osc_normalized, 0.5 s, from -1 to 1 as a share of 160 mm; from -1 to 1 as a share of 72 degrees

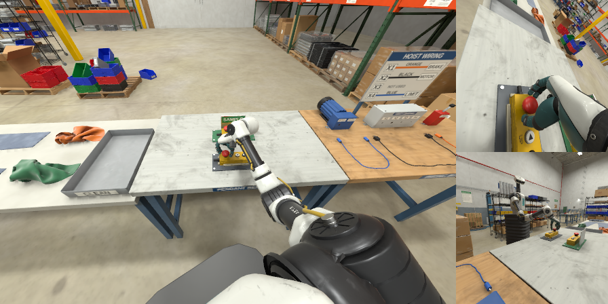R 553 -313 75, 0 -1 -100, 85 53 -1, 47, tips 15 16 125, 24 78 126, 6 78 126, -10 40 66, -21 40 59. Base. Head -30 45. Camera 64 -46 648, 61 -35 -71, -50 -87 0

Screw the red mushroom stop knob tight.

[0.006, 0.001, 0.002, -0.001, 0.005, 0.661, 0.04, 0.000, 0.000, 0.000, 0.000, 0.000, 0.000, 0.000, 0.000, 0.000, 0.000, 0.000, 0.000, 0.000, 0.000, 0.000, 0.000, 0.000, 0.000, 0.000, 0.000]
